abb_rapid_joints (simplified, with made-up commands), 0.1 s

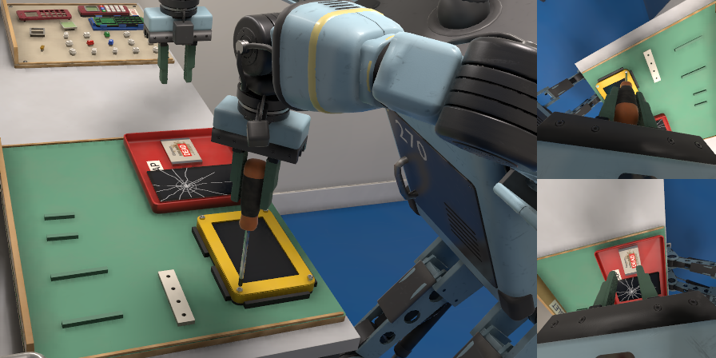R joints 117 74 -75 118 -83 104 -45, 417 -374 162, -2 -1 -100, -100 -1 2, 34. L joints 152 24 -110 109 117 -77 128, 434 77 197, 0 1 -100, 78 -62 0, 29. Torso joints 386. Base. Camera 758 813 708, -36 -78 -52, -93 35 13
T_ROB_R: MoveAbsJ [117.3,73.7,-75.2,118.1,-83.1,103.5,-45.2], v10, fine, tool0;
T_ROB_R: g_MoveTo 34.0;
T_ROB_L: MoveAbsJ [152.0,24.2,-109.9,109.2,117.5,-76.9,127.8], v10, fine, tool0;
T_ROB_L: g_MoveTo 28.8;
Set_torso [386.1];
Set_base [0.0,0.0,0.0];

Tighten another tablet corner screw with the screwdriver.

T_ROB_R: MoveAbsJ [117.4,73.7,-75.1,118.1,-83.0,103.6,-45.1], v10, fine, tool0;
T_ROB_L: MoveAbsJ [152.9,24.1,-110.7,109.3,118.1,-76.2,133.0], v40, fine, tool0;
T_ROB_L: g_MoveTo 0.1;
Set_base [-0.1,0.0,0.0];
